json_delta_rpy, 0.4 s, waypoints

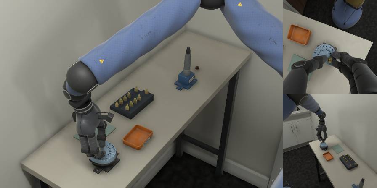R 684 212 95, -8 -19 -98, -53 84 -12, 13, tips 0 -18 177, 15 17 178, -15 18 178. Base. Camera -181 795 1126, 59 -52 -62, -66 -75 0

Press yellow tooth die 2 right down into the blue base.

{"arm": {"position": {"x": -5.0, "y": 1.7, "z": 8.5}, "rotation": {"roll": 0.8, "pitch": -10.8, "yaw": -1.3}, "thumb": {"thumb_x": 0.0, "thumb_y": 0.7, "thumb_z": -0.1}, "index": {"index_x": 0.0, "index_y": 0.4, "index_z": 0.1}, "middle": {"middle_x": 0.0, "middle_y": -0.2, "middle_z": -0.1}}, "base": {"forward": -0.4, "left": 0.5, "turn_left": 0.0}}
